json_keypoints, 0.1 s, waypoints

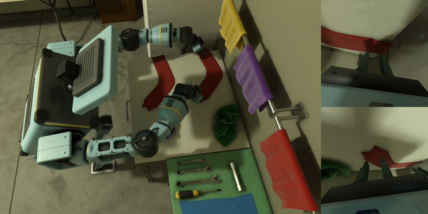R 746 8 165, 55 28 -78, -45 89 0, 33. L 846 307 164, 61 6 -79, -10 100 0, 30. Base. Camera 445 -549 1212, 6 44 -90, 99 -16 -1
{"right": {"points": [679.3, -25.5, 259.2, 757.7, -15.4, 165.1, 733.9, 31.7, 165.2]}, "left": {"points": [772.9, 299.8, 259.2, 843.8, 332.0, 164.5, 848.6, 282.5, 164.4]}, "base": [0.0, 0.0, 0.000]}

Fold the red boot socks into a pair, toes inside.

{"right": {"points": [687.9, -21.8, 246.2, 768.2, -8.7, 154.2, 743.2, 37.8, 154.2]}, "left": {"points": [783.1, 298.9, 247.5, 855.1, 331.2, 153.8, 860.0, 281.8, 153.6]}}
